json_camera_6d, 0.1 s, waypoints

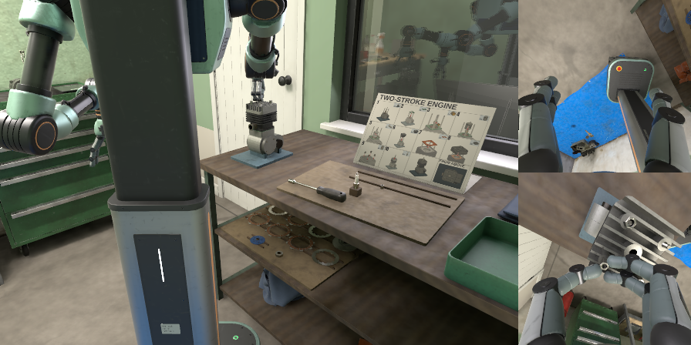R 2 -301 1462, 3 92 40, -26 39 -88, 4, tips 0 -12 129, 12 11 131, -12 6 130. L -474 -38 1149, 3 92 39, 100 -2 -3, 126, tips 0 75 145, 12 -74 147, -12 -74 147. Base. Camera 540, -2 -92 -40
{"right": {"position": [0.002, -0.301, 1.462], "rotation": [0.966, 0.079, -0.247, -0.258, 0.391, -0.883], "gripper": 0.004, "thumb": [0.000, -0.012, 0.129], "index": [0.012, 0.011, 0.131], "middle": [-0.012, 0.006, 0.130]}, "left": {"position": [-0.474, -0.038, 1.149], "rotation": [0.020, -0.395, 0.919, 0.999, -0.017, -0.029], "gripper": 0.126, "thumb": [0.000, 0.075, 0.145], "index": [0.012, -0.074, 0.147], "middle": [-0.012, -0.074, 0.147]}, "base": [0.000, 0.000, 0.000]}

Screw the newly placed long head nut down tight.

{"right": {"position": [0.002, -0.302, 1.462], "rotation": [0.946, 0.106, -0.306, -0.323, 0.386, -0.864], "gripper": 0.000, "thumb": [0.000, 0.001, 0.122], "index": [0.012, -0.001, 0.125], "middle": [-0.012, -0.001, 0.125]}, "left": {"position": [-0.474, -0.038, 1.149], "rotation": [0.017, -0.403, 0.915, 0.999, -0.022, -0.028], "gripper": 0.126, "thumb": [0.000, 0.075, 0.145], "index": [0.012, -0.074, 0.147], "middle": [-0.012, -0.074, 0.147]}, "base": [0.000, 0.000, 0.000]}
